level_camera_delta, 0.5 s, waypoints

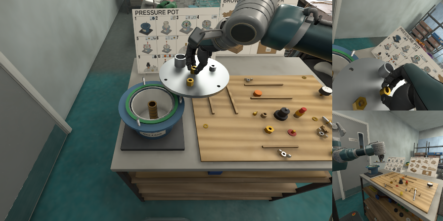R 91 306 412, -4 100 6, -42 -7 90, 10, tips 14 36 123, 24 61 126, 6 61 126, -10 40 59, -20 38 54. Base. Head 0 52. Camera 541, 0 79 62, 100 0 0

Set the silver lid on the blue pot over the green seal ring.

R406464458504434501490t505531485i497483493m500485493r500500500l501500500 B500500500
